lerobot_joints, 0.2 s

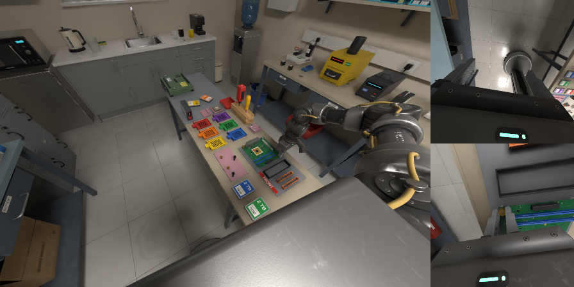R joints 64 70 -90 85 -65 -6 92, 419 -566 39, -1 0 -100, -20 98 0, 15. L joints -30 139 34 103 -72 38 136, 477 415 438, 0 0 -100, 0 -100 0, 110. Torso joints 873. Base. Camera 121 -31 705, 59 -25 -77, -39 -92 0
{"right_j1.pos": 64.1, "right_j2.pos": 69.6, "right_j3.pos": -90.4, "right_j4.pos": 84.7, "right_j5.pos": -64.8, "right_j6.pos": -6.4, "right_j7.pos": 91.9, "right_grip.pos": 13, "left_j1.pos": -29.9, "left_j2.pos": 139.0, "left_j3.pos": 34.1, "left_j4.pos": 102.8, "left_j5.pos": -72.4, "left_j6.pos": 38.1, "left_j7.pos": 136.1, "left_grip.pos": 100, "t1.pos": 873.3, "forward.pos": 0.0, "left.pos": 0.0, "turn_left.pos": 0.0}

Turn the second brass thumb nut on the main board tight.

{"right_j1.pos": 63.6, "right_j2.pos": 69.5, "right_j3.pos": -89.4, "right_j4.pos": 84.4, "right_j5.pos": -65.3, "right_j6.pos": -6.3, "right_j7.pos": 120.0, "right_grip.pos": 9, "left_j1.pos": -30.0, "left_j2.pos": 139.0, "left_j3.pos": 34.0, "left_j4.pos": 102.7, "left_j5.pos": -72.4, "left_j6.pos": 38.2, "left_j7.pos": 135.9, "left_grip.pos": 100, "t1.pos": 872.8, "forward.pos": 0.0, "left.pos": 0.0, "turn_left.pos": 0.0}
